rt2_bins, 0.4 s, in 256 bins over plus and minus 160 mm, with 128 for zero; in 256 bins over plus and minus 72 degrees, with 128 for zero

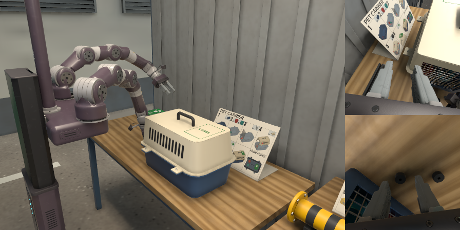R 478 63 68, 15 -7 -99, 48 88 1, 45. L 660 84 371, 26 -73 -63, -96 -21 -16, 36. Base. Camera -288 -1182 780, 57 75 -33, 80 -61 0

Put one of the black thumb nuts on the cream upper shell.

0 129 126 118 126 127 130 134 128 128 128 128 128 128 158 128 128 128
